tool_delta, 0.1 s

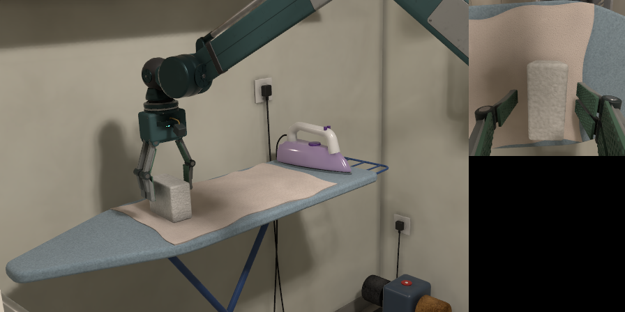R -201 460 1438, 0 100 0, -81 0 -59, 110. Camera 1417, -1 26 97, 100 5 0

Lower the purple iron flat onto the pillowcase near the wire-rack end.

R501496463500500500500
